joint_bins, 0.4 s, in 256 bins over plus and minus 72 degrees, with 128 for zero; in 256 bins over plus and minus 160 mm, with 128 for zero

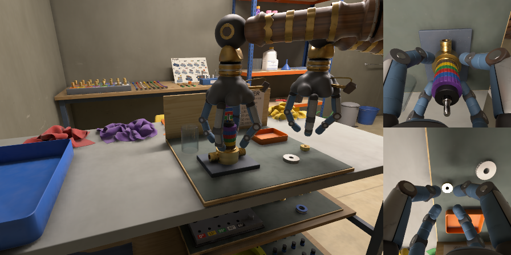R joints 58 64 -94 119 65 -100 28, 571 -232 93, 0 0 -100, 86 51 -1, 40, tips 0 -30 178, 30 0 179, 0 30 179, -30 0 179. L joints -69 75 96 100 -74 -88 -4, 645 43 91, -1 0 -100, -87 -49 1, 70, tips 0 45 179, 45 0 179, -1 -45 179, -45 0 179. Torso joints 402. Camera 202 439 331, 80 -50 -33, -53 -85 -2

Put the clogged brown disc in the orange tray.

128 128 128 128 128 128 128 53 128 128 128 128 128 128 128 128 128 128 128 128 127 128 128 129 129 129 128 54 128 116 128 116 128 128 128 141 128 141 128 128 128
